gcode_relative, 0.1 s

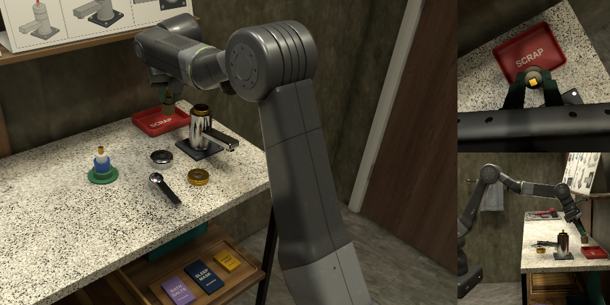R 766 25 929, 47 -6 -88, -14 -99 0, 22. Base. Camera -210 382 1471, 72 -40 -56, -44 -90 8

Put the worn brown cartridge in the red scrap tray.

G91 G1 X0.6 Y0.1 Z-2.6 A0.0 B0.0 C0.0 S0.1
